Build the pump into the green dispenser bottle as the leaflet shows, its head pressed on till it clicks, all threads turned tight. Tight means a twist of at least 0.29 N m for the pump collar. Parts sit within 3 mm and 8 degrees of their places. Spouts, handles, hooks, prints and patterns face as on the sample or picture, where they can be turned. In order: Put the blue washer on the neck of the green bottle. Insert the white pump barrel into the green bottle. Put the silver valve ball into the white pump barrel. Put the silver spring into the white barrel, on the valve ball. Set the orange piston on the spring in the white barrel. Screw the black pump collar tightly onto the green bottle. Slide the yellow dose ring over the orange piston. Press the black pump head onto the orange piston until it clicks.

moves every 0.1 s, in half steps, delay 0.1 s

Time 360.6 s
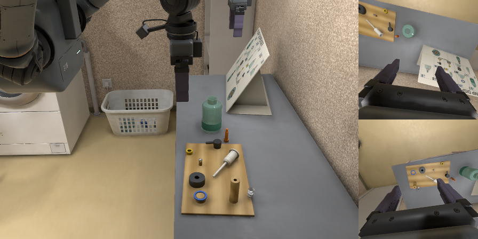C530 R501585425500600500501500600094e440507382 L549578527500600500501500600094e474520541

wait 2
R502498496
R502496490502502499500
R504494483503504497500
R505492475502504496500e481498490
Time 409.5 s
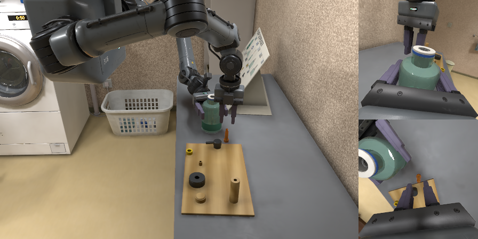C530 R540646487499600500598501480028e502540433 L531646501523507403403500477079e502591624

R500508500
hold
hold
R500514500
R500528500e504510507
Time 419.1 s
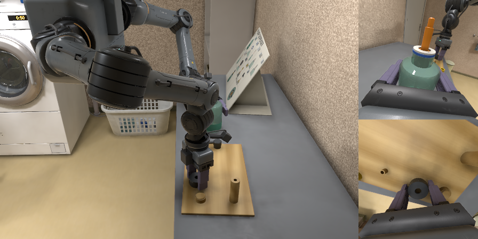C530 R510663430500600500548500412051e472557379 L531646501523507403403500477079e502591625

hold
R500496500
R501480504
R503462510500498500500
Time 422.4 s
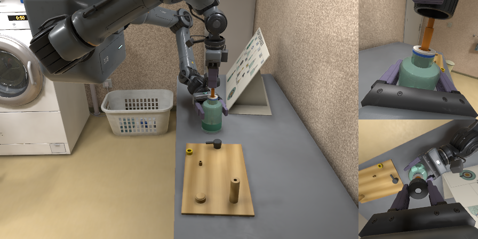C530 R529620509500600500521500598046e497524446 L531646501523507403403500477079e502591624

R500540500
R500540500
R500536500
R500530500
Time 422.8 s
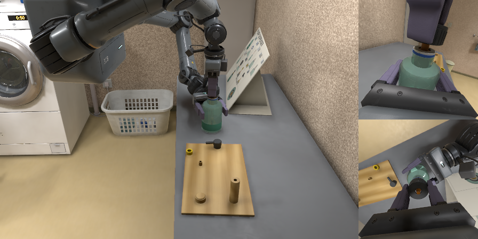C530 R529628509500600500521500598046e499529446 L531646501523507403403500477079e502591624

R502522499
R500512500
hold
hold
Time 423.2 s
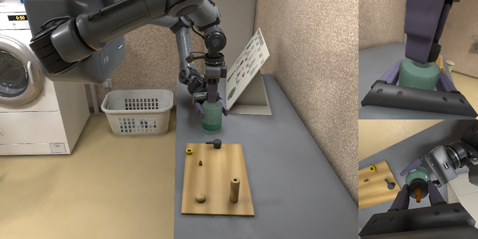C530 R529633509500600500521500598046e501532447 L531646501523507403403500477079e502591624

R500500500500546500500
R500500500500592500500
R501500502500608500500
R501500502500610500500
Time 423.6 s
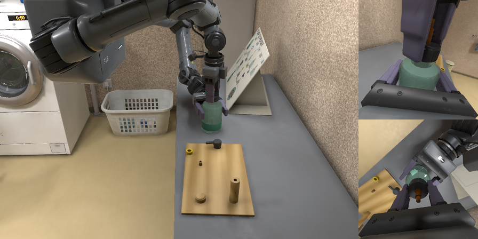C530 R529633509500600500544500590046e502535446 L530646501523507403403500477079e502591624

R500500500500608500500e506520492
R502500499500608500500e500502497
R502500499500610500500
R500500500499610498500e500502500
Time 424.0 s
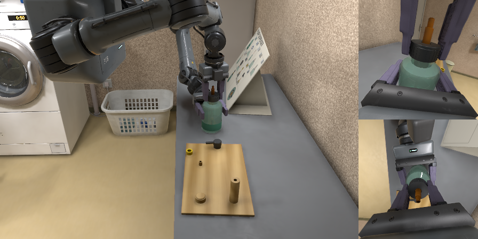C530 R529633509499600500598500518046e503539444 L531646501523507403403499477079e502591624

R500500500499608498500e500498503
R501500502500608500500e500498503
R503500500500608500500e500500500
R501500502499608498500e500500500
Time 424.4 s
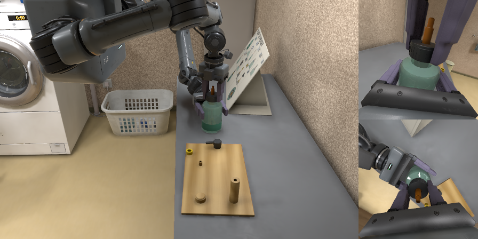C530 R529633509500600500579500438046e503539444 L531646501523507403403499477079e502591624

R500500500499610498500e498496501
R500500500500608500500e500498500
R500500500500608500500e500498500
R502500499500610500500e500502500
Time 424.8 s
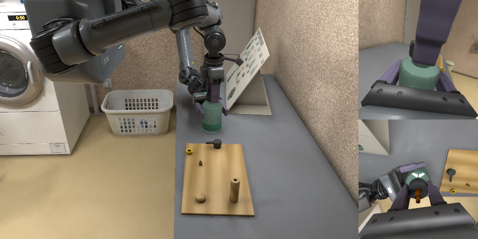C530 R529634509500600500507500400046e503539444 L531646501523507403403499477079e502591624

R500500500499610498500e500500500
R500500500499608498500e500500500
R502500499500608500500e500498503
R502500499500610500500e500502500
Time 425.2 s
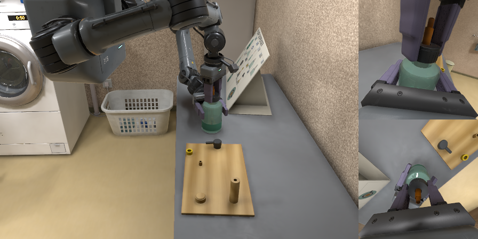C530 R529634509500600500431500428046e503539444 L531646501523507403403500477079e502591624

R502500499500610500500e500498503
R500500500500608500500e500500500
R500500500500608500500e500500503
R500500500500610500500e500500500
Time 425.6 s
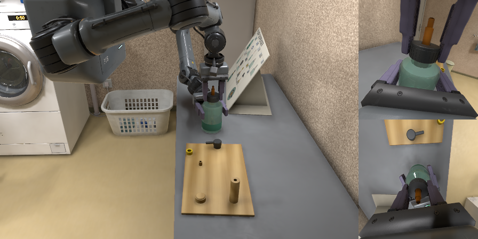C530 R529634509500600500400500493046e503539444 L531646501523507403403499477079e502591624

R500500500500610500500e500498503
R500500500500608500500
R500500500500608500500e505516496
R500500500500602500500e500500500
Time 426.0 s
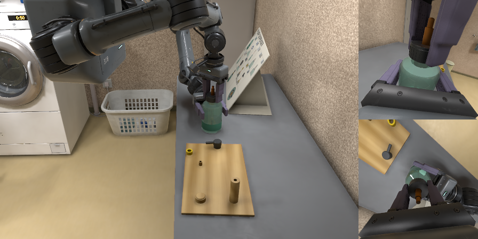C530 R529634509500600500436500577046e504540444 L531646501523507403403500477079e502591624

R501500502500562500500
R501500502500522500500
hold
R500500500
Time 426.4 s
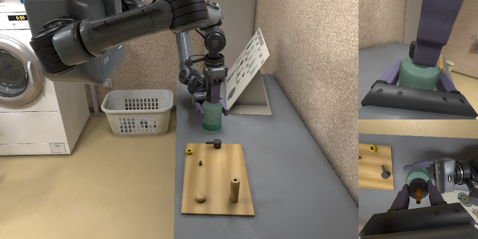C530 R529634509499600500480500598046e504541444 L531646501523507403403499477079e502591624

R500500500500500500511
hold
hold
hold
hold
